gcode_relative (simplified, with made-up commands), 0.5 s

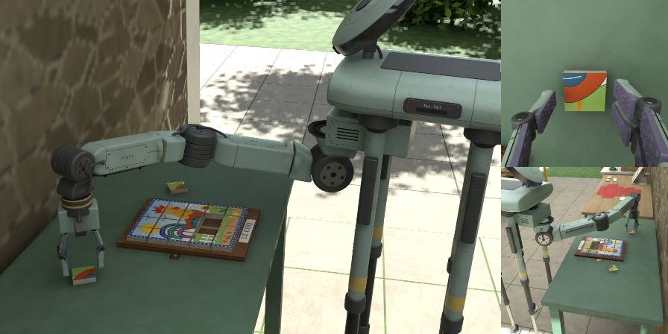R 676 492 882, 0 0 -100, 80 60 0, 63. Base. Camera -66 1531 1676, 29 -87 -41, -94 -33 2

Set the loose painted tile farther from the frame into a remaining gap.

G91 G1 X0.2 Y0.3 Z-12.1 A0.0 B0.0 C0.0 S43.2
